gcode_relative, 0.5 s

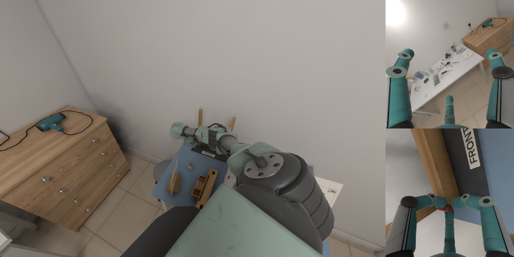R 498 -578 73, -8 -64 -76, 55 61 -57, 11, tips 0 -15 131, 10 5 131, -12 7 132. L 215 593 665, 95 9 -30, 8 -100 -4, 142, tips 0 82 147, 71 -41 147, -71 -41 147. Base. Head -48 43. Camera 80 -62 789, 49 -55 -68, -74 -67 0

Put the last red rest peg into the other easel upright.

T1 G91 G1 X2.1 Y-6.3 Z0.7 A0.0 B0.0 C0.0 S0.0
